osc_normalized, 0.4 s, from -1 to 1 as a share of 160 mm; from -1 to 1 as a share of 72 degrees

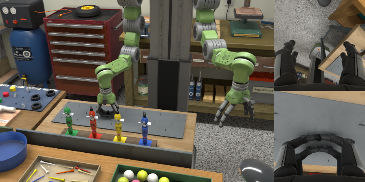R 410 -251 -1, 0 0 -100, -16 99 0, 7, tips 18 -13 130, 18 10 130, -18 6 129, -18 -6 129. L 538 366 162, 0 0 -100, 53 -85 -1, 126, tips 18 74 147, 18 -74 147, -18 -74 147, -18 74 147. Base. Camera 1589 222 871, -84 -22 -50, -24 97 -2

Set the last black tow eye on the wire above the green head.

[0.028, 0.007, 0.376, -0.007, 0.002, 0.247, 1.00, 0.000, 0.000, 0.000, 0.000, -0.010, -0.003, 0.000, 0.000, 0.000, 0.000, 0.000, 0.000, 0.000, 0.000, 0.000, 0.000, 0.000, 0.000, -1.00, 0.000, 0.000, 0.000, 0.000, 0.000, 0.000, 0.000, 0.000, 0.000, 0.000, 0.000, 0.000, 0.000, 0.000, 0.000]
